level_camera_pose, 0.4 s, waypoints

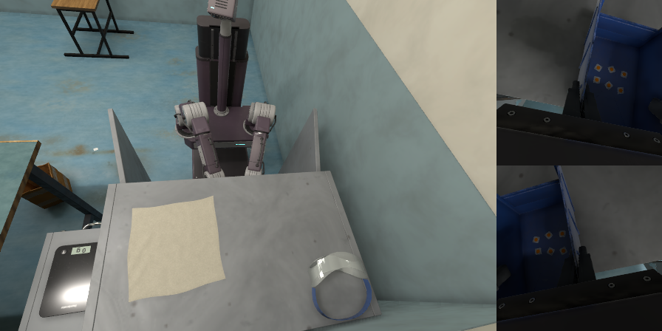R 0 1004 271, 8 89 -46, -99 2 -14, 3. L 143 1004 292, 4 89 -46, -99 -2 -14, 3. Camera 1570, 12 86 50, 99 -14 0
R500751318508589454401502486003 L536751323504589454401498486003

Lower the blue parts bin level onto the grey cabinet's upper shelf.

R501752306509588454401503486000 L537752312504588453401497486000
